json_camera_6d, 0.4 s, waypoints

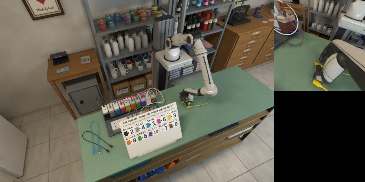R 417 100 1384, -28 76 59, -38 -65 65, 9, tips 25 44 154, 25 87 156, 9 61 104, -14 58 93, -31 56 84. Base. Camera 1960, -7 -68 -73
{"arm": {"position": [0.417, 0.100, 1.384], "rotation": [-0.882, 0.043, -0.470, -0.381, -0.653, 0.655], "gripper": 0.009, "thumb": [0.025, 0.044, 0.154], "index": [0.025, 0.087, 0.156], "middle": [0.009, 0.061, 0.104], "ring": [-0.014, 0.058, 0.093], "little": [-0.031, 0.056, 0.084]}, "base": [0.000, 0.000, 0.000]}

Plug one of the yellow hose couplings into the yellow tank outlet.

{"arm": {"position": [0.416, 0.097, 1.393], "rotation": [-0.881, 0.043, -0.472, -0.384, -0.649, 0.657], "gripper": 0.010, "thumb": [0.024, 0.044, 0.154], "index": [0.024, 0.089, 0.156], "middle": [0.009, 0.062, 0.106], "ring": [-0.014, 0.057, 0.094], "little": [-0.030, 0.056, 0.085]}, "base": [0.000, 0.000, 0.000]}
